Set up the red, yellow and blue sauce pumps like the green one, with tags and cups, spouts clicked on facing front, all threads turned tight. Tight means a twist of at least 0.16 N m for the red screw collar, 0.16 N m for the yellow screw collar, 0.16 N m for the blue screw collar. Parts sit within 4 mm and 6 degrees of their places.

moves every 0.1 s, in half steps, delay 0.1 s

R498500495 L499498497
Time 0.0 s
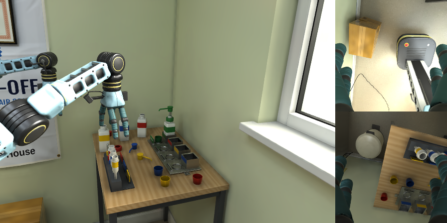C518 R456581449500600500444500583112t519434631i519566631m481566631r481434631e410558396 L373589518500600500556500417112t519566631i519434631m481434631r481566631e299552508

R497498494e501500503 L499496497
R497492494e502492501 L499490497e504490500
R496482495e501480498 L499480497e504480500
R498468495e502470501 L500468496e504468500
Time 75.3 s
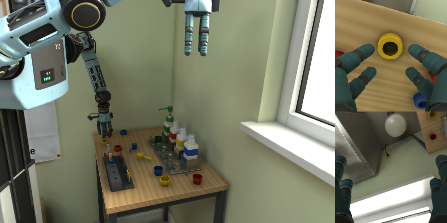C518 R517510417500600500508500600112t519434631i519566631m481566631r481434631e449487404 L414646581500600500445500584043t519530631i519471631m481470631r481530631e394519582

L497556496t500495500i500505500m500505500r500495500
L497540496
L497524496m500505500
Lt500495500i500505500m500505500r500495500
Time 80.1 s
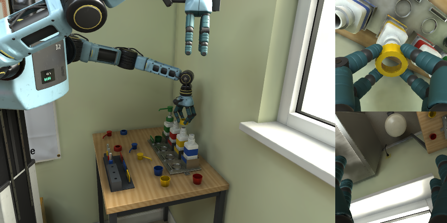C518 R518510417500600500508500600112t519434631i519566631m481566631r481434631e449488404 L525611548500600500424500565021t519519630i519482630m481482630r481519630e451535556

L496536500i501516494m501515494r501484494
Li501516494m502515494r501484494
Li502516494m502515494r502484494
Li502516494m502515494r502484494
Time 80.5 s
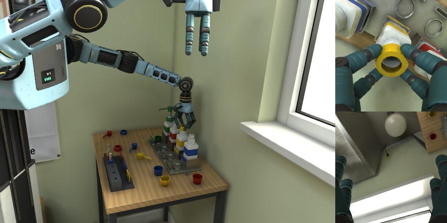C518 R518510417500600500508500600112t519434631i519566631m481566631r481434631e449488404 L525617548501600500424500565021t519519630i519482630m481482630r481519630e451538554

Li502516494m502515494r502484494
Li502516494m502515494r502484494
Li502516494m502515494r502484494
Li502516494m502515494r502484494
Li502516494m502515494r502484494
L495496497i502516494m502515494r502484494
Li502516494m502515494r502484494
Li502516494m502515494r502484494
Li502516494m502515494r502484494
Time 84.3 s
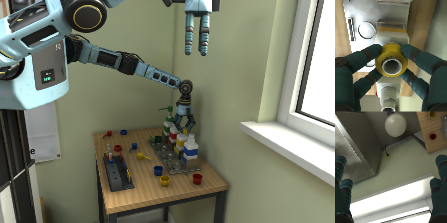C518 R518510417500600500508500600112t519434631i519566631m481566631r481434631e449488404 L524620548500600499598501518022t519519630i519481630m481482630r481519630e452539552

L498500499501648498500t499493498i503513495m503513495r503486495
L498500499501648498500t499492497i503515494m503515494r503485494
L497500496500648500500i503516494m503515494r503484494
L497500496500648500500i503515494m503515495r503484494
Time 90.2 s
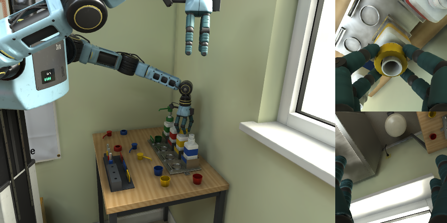C518 R518510417500600500508500600112t519434631i519566631m481566631r481434631e449488404 L525621548500600499555500584027t518522631i519478631m481481630r481519630e452540553

L495496497501544498500
L496496498500586500500
L496496498500620500500
L497498496500634500500t500491498i500513496r500490497
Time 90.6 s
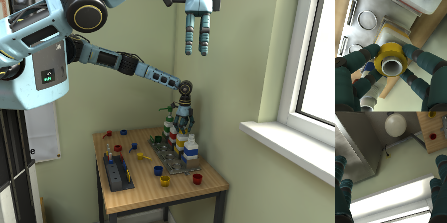C518 R518510417500600500508500600112t519434631i519566631m481566631r481434631e449488404 L525621548500600499581500558027t519521631i519478630m481482630r481519630e452540553

L497498496500638500500t500490497i500515495m500512496r500488496
L496498498500640500500t500489496i500517494m500514495r500486495
L496498498500640500500t500488496i500518494m500515494
L496498498500640500500
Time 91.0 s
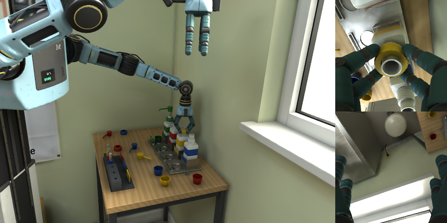C518 R518510417500600500508500600112t519434631i519566631m481566631r481434631e449488404 L524621548499600499599501484026t519521630i519478630m481482630r481517630e452540552

L496498498500640500500i500518493
L496498498500642500500
L496498498498642499500
L497496496498640499500
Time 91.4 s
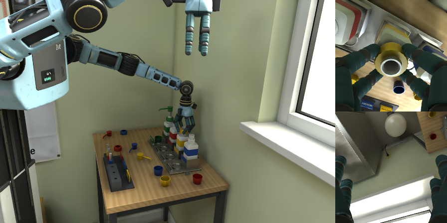C518 R518510417500600500508500600112t519434631i519566631m481566631r481434631e449488404 L524621548499600500557501418026t519521630i519479630m481483630r481517630e452540551

L497496496498640499500
L497496496501640498500
L496498498501640498500
L496498498500640500500
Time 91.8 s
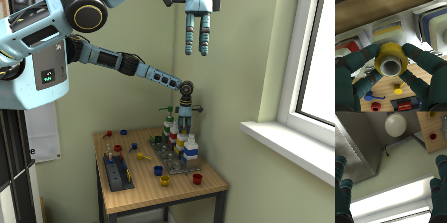C518 R518510417500600500508500600112t519434631i519566631m481566631r481434631e449488404 L525621548499600501482500402026t519521630i519479630m481483630r481517630e452540552

L496498498500640500500
L496498498500640500500t499489496i501518493m501513495r501487495
L497498496500640500500
L496498498500634500500
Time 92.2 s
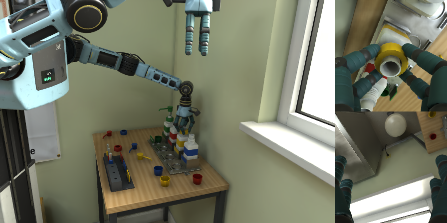C518 R518510417500600500508500600112t519434631i519566631m481566631r481434631e449488404 L525621548499600501417500444026t519521630i519479630m481483630r481517630e452540552

L496498498500596500500
L496496498500554500500
hold
Lt499493498i501513496m501507498r501494498
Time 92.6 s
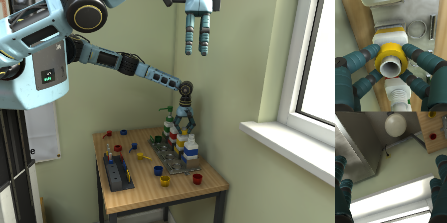C518 R518510417500600500508500600112t519434631i519566631m481566631r481434631e449488404 L525621548500600501402500483026t519521630i519479630m481483630r481517630e452540552

Li501513496m501507498r501493498
Lt499492498i501513496m501507498r501493498
Lt500496499i501506498m501504499r501496499
Lt500499500i500501500m500501500r500499500
Lt500502500i500498500m500498500r500502500
Lt500504500i500496500m500496500r500504500
Lt500506500i500494500m500492500r500508500
L496498498t500506500i500494500m500490500r500510500
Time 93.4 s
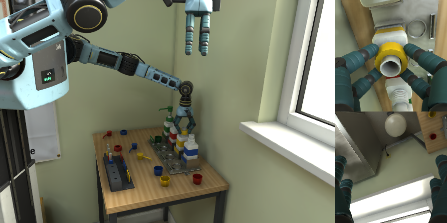C518 R518510417500600500508500600112t519434631i519566631m481566631r481434631e449488404 L525621548500600501401500483033t519525631i519475631m481479630r481520630e452540552

Lt499503500i500497500m500493500r500507500
Lr500504500
L496498498500476500500r500501500
L496498498500434500500r500500501e506496492
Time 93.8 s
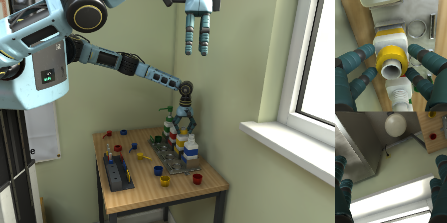C518 R518510417500600500508500600112t519434631i519566631m481566631r481434631e449488404 L525621548500600501402500483041t518529631i519471631m481472631r481528630e452540552

Re500498496 L496498498500394500500r500500501
L496496498500372500500
L496496498501364498500
L496496495501360498500
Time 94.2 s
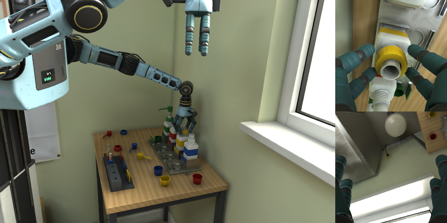C518 R518510417500600500508500600112t519434631i519566631m481566631r481434631e449487404 L525621548499600501426500433041t518529631i519471631m481471631r481528631e453539551

L496498498501360498500
L496498498500360500500
L496498498500360500500
L496498498500360500500
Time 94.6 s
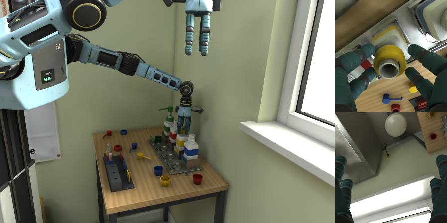C518 R518510417500600500508500600112t519434631i519566631m481566631r481434631e449487404 L525621548499600500496500400041t518529631i519471631m481471631r481528631e453539551

L496496498501360498500
L496496498501360498500
L496496498500360500500
L496498498500360500500
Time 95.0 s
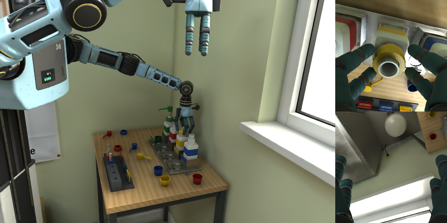C518 R518510417500600500508500600112t519434631i519566631m481566631r481434631e449487404 L525621548499600500568500427041t518529631i519471631m481471631r481528631e452540552

L496498498500360500500
L495498497500360500500
L495498497500360500500
L495498497500358500500
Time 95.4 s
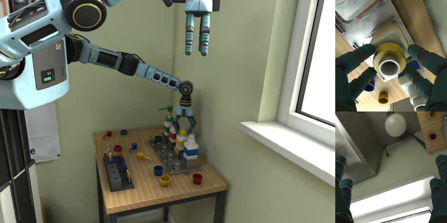C518 R518510417500600500508500600112t519434631i519566631m481566631r481434631e449487404 L525621548500600499600500497041t518529631i519471631m481471631r481528631e452540552

L496498498500358500500
L496496498500360500500
L496496498500384500500
L496496498500426500500
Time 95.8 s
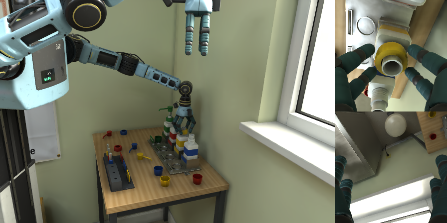C518 R518510417500600500508500600112t519434631i519566631m481566631r481434631e449487404 L525621548501600499572500569041t518529631i519471631m481471631r481528631e451540553

hold
hold
Lt500496500i500504500m500504500r500495500
hold
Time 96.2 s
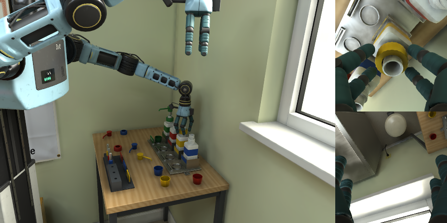C518 R518510417500600500508500600112t519434631i519566631m481566631r481434631e449487404 L525621548501600499554500584041t518529631i519471631m481471631r481528631e451540553

Lt500496500i500504500r500495500
Lt500496500i500504500m500504500r500495500
Lt500496500i500504500m500504500
Lt500496500i500504500
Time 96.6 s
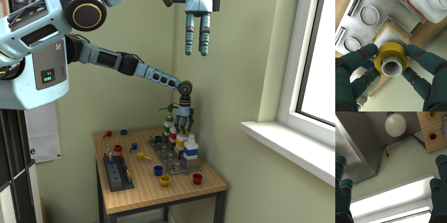C518 R518510417500600500508500600112t519434631i519566631m481566631r481434631e449487404 L525621548501600499555500584031t518524631i519476631m481476631r481522631e451540553

Lt500499500r500497499
Lt500496499i500507498m500506499r500492498
Lt500493498i500512497m500511497r500487496
Lt500492498i500513496m500512497r500487496
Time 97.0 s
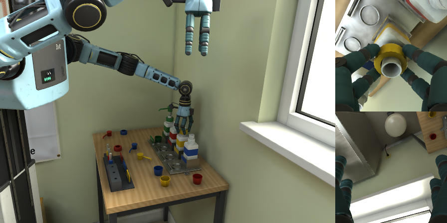C518 R518510417500600500508500600112t519434631i519566631m481566631r481434631e449487404 L525621548501600499555500584026t518521630i519479631m481479630r481519631e451540553

L496498498500522500500t500493498
L496498498500560500500m500510497
L496498498500598500500
L497498496501622498500
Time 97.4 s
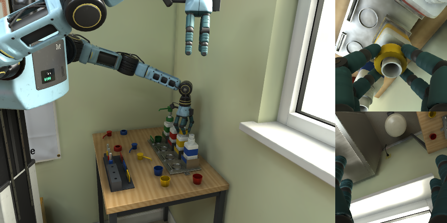C518 R518510417500600500508500600112t519434631i519566631m481566631r481434631e449487404 L525621548500600499574501567024t518520630i519479631m481480630r481519631e452540552

L497498496501630498500t500493497i500514495m500511496r500486495
L496498498501632498500t500491497i500516494m500513495r500484494
L496498498500632500500t500490496i500517493m500515494r500483493
L496498498500632500500
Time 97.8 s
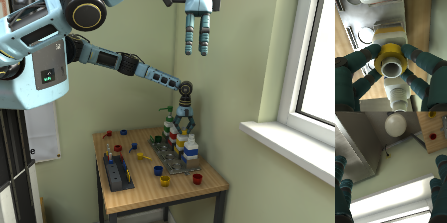C518 R518510417500600500508500600112t519434631i519566631m481566631r481434631e449487404 L524621548500600499600500500023t519520630i519480630m481481630r481518631e452540552

L497498496500632500500i500517494r500483493
L497496496501632498500t500491497
L496496498501632498500
L496498498501632498500
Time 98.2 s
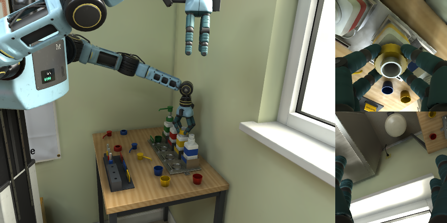C518 R518510417500600500508500600112t519434631i519566631m481566631r481434631e449487404 L524621548499600499573500432023t519519630i519480630m481481630r481518630e452540551

L496498498500632500500
L497498496500632500500
L499498497500632500500
L499498497500632500500
